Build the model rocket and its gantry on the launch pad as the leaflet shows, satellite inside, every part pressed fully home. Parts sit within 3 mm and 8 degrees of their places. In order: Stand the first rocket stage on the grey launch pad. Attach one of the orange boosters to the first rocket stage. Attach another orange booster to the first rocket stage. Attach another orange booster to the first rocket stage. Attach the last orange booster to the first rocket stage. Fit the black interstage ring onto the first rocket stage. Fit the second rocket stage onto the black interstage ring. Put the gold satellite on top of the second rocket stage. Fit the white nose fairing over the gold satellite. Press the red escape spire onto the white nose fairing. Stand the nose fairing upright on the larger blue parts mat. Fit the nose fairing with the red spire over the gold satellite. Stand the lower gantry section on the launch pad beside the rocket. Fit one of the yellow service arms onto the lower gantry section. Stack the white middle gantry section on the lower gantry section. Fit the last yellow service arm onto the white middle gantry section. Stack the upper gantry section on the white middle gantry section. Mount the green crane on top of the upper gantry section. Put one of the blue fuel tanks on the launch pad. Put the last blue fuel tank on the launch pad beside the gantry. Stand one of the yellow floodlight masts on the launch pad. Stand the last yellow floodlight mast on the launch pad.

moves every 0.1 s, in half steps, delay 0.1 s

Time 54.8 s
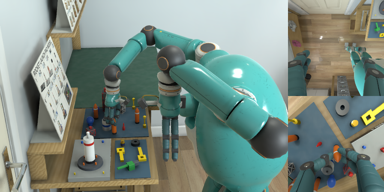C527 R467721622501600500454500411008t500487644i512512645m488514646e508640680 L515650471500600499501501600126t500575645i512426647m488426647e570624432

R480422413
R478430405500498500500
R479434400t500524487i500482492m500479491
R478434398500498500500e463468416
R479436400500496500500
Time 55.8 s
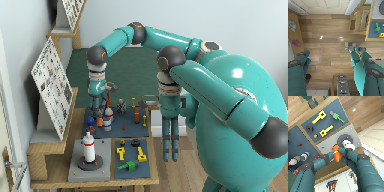C527 R457684573501600500457500410008t500487644i512512645m488514646e491626639 L515650470500600499500501600126t500575645i512426647m488426647e570624432

R486552437e489526435
R492596471e489548474
R496618495498498501500e488560497
R498612501e492558501
R501590502e494546501
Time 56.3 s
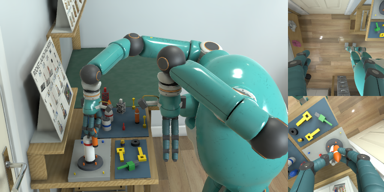C527 R453700558501600499459500409008t500487644i512512645m488514646e489635624 L515650470500600499500501600126t500575645i512426647m488426647e570624432

R502562499
R502532499
R500510500
hold
hold
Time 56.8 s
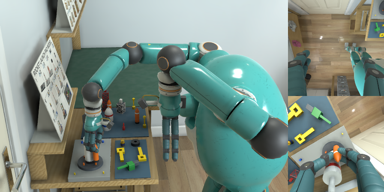C527 R454714558500600499460499409008t500487644i512512645m488514646e488642624 L516650470500600499500501600126t500575645i512426647m488426647e570624432

R498504505499500503500
R497510508498500505500
R498512505498500505500
R499510503
R500512500
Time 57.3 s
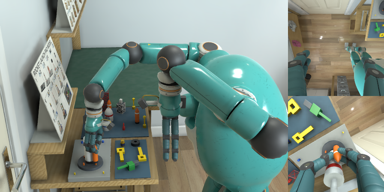C527 R453716559497600498460497409008t500487644i512512645m488514646e488643626 L516650470500600499500501600126t500575645i512426647m488426647e570624432

R500514500
R500510500
hold
hold
R500510500
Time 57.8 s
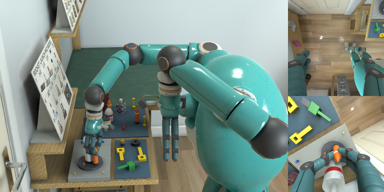C527 R453718559497600497460497409009t500487644i512512645m488514646e488644626 L516650470500600499500501600126t500575645i512426647m488426647e570624432

R500518500
R500524500t500522489i500483492m500479490
R501530502
R499530503t500524487i500482491m500480491
R499526503
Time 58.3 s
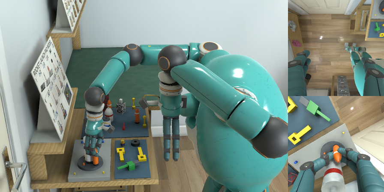C527 R453719559497600497460496409008t500487644i512512645m488514645e488645626 L516650470500600499500501600126t500575645i512426647m488426647e570624432

R499510503t500526486i500480491m500478491
R499494503t500527484i500478490m500477489
R499492503t500528484m500476489
hold
Rt500527484
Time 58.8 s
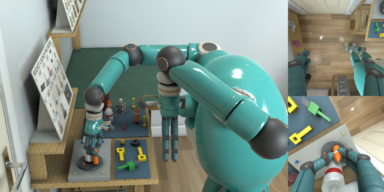C527 R453719559498600497460497408008t500488643i512512645m488514646e487645626 L515650470500600499500501600126t500575645i512426647m488426647e570624432

R498494501
Rt500520490i500483493m500482493
R498498501t500507497i500494498m500494498
R498502501t500499500i500501500m500501500
Rt500498500i500502500m500502500
Rt500497500i500503500m500503500
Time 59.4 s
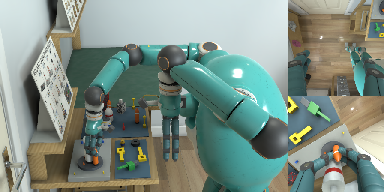C527 R453719559497600497460496408012t500486644i512514646m488516646e488645626 L516650470500600499500501600126t500575645i512426647m488426647e570624432

Rt500497500i500504500m500504500
Rt500494500i500507500m500505500
Rt500494501i500507500
Ri500506501m500502500
R502496499t500494501i500505501m500504500
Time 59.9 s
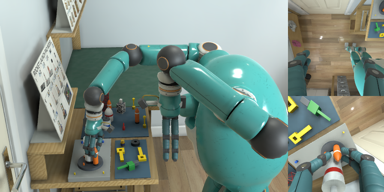C527 R453719559497600498460497409025t500479645i512521646m488521646e488645626 L515650470500600499500501600126t500575645i512426647m488426647e570624432

R502474499t500494500i500505500m500505500
R500442500t500495500i500504500e503464503
R501406502e504444505
R506384508e507436512
R519398540501498497500e510442544
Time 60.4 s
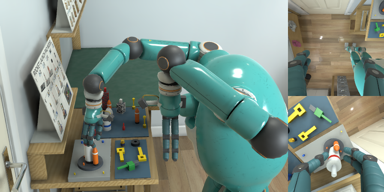C527 R453704559497600497460496409036t500473645i512527646m488526646e488638627 L516650470500600499500501600126t500575645i512426647m488426647e570624432

R534420573e516448578
R546468600501498497500e521474604
R552504615e529492618
R554528620e536504619
R554532618503500497500e545506614
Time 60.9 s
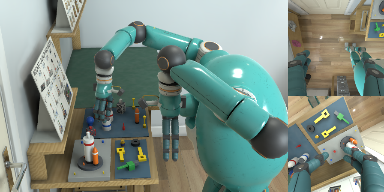C527 R464692582498600498461497408036t500473645i512527646m488526646e493627649 L516650470500600499500501600126t500575645i512426647m488426647e570624432

R554532618e555506607
R554530618501498497500e566504602
R554532618501498497500
R554532618503498497500
R554530618
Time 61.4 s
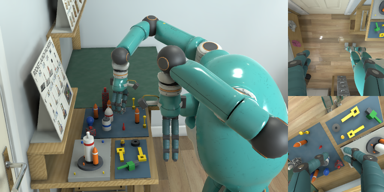C527 R478701615499600499462499407036t500473645i512527646m488526646e509629679 L516650470500600499500501600126t500575645i512426647m488426647e570624432

R553530617
R553532617
R551534609502498499500
R538538584
R523536553501500497500
